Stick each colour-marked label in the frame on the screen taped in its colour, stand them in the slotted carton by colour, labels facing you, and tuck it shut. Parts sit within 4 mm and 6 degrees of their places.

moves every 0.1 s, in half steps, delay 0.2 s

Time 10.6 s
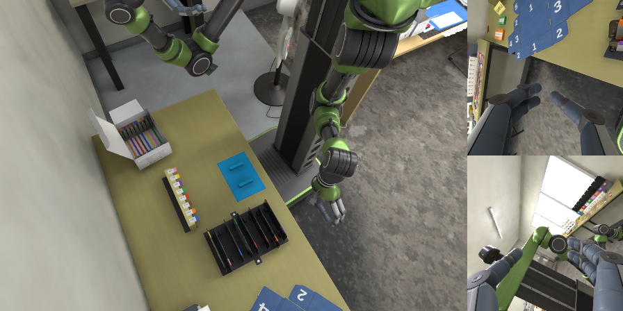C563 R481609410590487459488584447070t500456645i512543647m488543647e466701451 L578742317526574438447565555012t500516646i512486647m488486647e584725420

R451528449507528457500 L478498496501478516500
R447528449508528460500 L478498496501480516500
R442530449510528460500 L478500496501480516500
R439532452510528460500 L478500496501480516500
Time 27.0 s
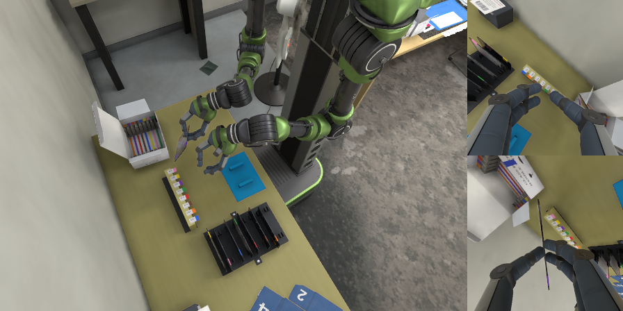C563 R460732392450576458587545478000t500492644i512506646m488506646e521728490 L478723355447575460421474555013t500516646i512486647m488486647e590728401

R467494547499494478500 L502524501454520485500
R469494543498494475500 L500526504456520486500
R472494536497494474500 L498528504456522486500
R472492531497494472500 L497530505456522486500
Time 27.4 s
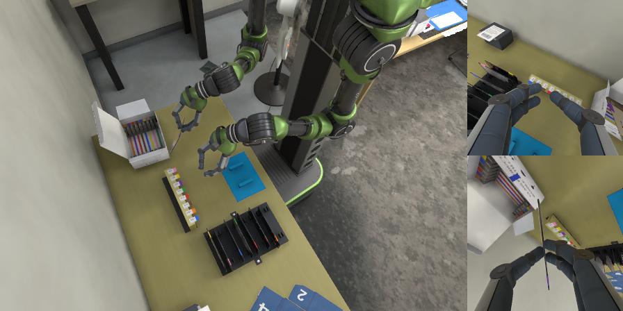C563 R454731400462582457592533481000t500492644i512506646m488506646e522728492 L478727354447567447427496568013t500516646i512486647m488486647e593727401

R475492526497494468500 L497532505454522485500
R475490521498492466500 L497532507456520486500
R476492519497492463500 L496534509456520486500
R476492518497492463500 L493534510456520486500
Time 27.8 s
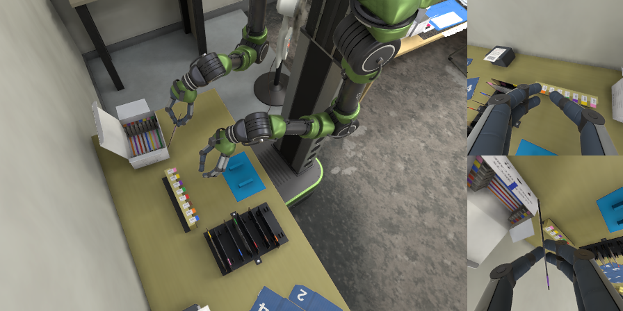C563 R450730404478586454597516484000t500492644i512506646m488506646e521728489 L477732355446557438436520574013t500516646i512486647m488486647e596727402

R476492518498492462500 L492536512454522485500
R476492518496492461500 L492538512454522485500
R476490518496490461500 L491540514456522486500
R476492518496490461500 L491540515456522486500
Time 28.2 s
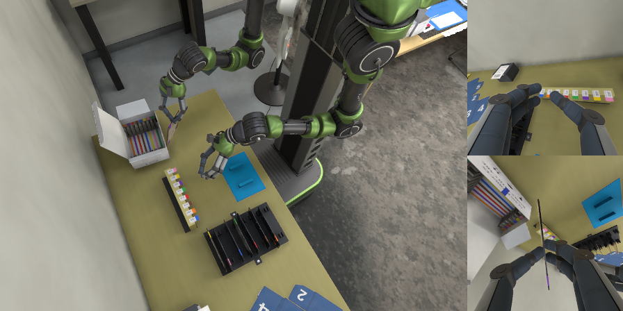C563 R446730407499588452599495488000t500492644i512506646m488506646e514728482 L476738356442545432447543573013t500516646i512486647m488486647e599727401

R476492518498490462500 L488542516456522486500
R476492518498492462500 L487544518455520488500
R476492519498492462500 L486546520456520486500
R476492519497492463500 L486546520456520486500
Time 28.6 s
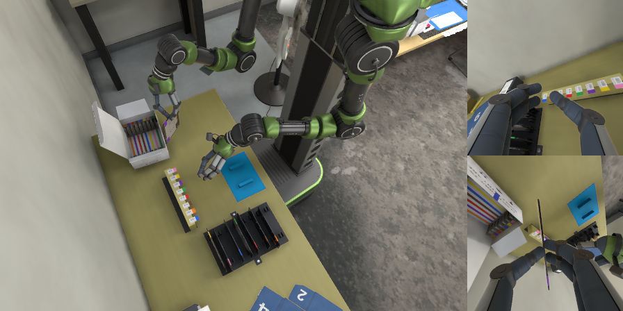C563 R443729409521585451596473494000t500492644i512506646m488506646e505726477 L474745358437532429460565565013t500516646i512486647m488486647e601726400

R475492517497492463500 L484548521456522486500
R475492517496492461500 L481548522456522486500
R477494516497492463500 L481550522454522485500
R479494517496492465500 L480552524454522485500
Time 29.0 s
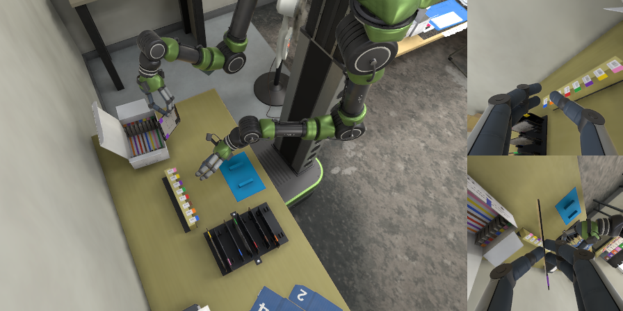C563 R439727412540577451588453498000t500492644i512506646m488506646e495723474 L470752361431519431472582550013t500516646i512486647m488486647e600726398

R483494514497492472500 L479552526456522486500
L478554527456522486500
L479550526459520488500
L483544523466516488500
